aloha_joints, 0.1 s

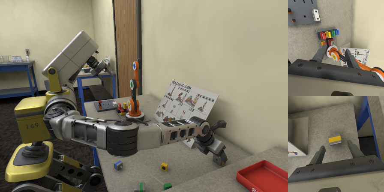R joints 101 59 -110 70 -82 44 3, 630 -425 796, 61 8 -79, 12 -99 0, 72. L joints 122 82 -68 132 -82 101 121, 343 311 1020, 64 0 -77, 72 -33 61, 60. Torso joints 220. Base. Camera 113 -858 1242, 38 88 -29, 92 -40 -1
[2.125, 1.435, -1.191, 2.297, -1.423, 1.761, 2.109, 0.54, 1.764, 1.025, -1.928, 1.214, -1.440, 0.769, 0.051, 0.65, 0.220, 0.000, 0.000, 0.000]

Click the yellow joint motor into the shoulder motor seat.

[2.125, 1.435, -1.191, 2.297, -1.423, 1.761, 2.109, 0.54, 1.688, 0.950, -1.909, 1.099, -1.396, 0.726, -0.002, 0.65, 0.220, 0.000, 0.000, 0.000]
